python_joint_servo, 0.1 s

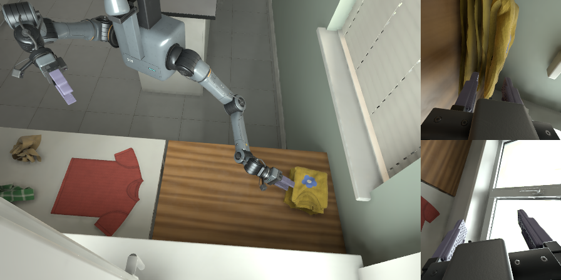R joints 116 8 -58 58 -71 13 -2, 575 121 1416, 33 82 -47, 17 44 88, 93. L joints -21 45 26 73 42 -52 138, 221 916 845, -10 95 -29, -3 29 96, 44. Torso joints 346. Base. Camera 904 759 2093, -49 -21 -84, -46 89 5
right.servo_j([2.031, 0.138, -1.010, 1.008, -1.237, 0.232, -0.029])
right.gripper.move(0.093)
left.servo_j([-0.369, 0.782, 0.454, 1.276, 0.724, -0.908, 2.408])
left.gripper.move(0.044)
torso.move(0.346)
base.move(0.000, 0.000, 0.000)

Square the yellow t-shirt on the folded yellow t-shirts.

left.servo_j([-0.378, 0.782, 0.451, 1.299, 0.745, -0.924, 2.395])
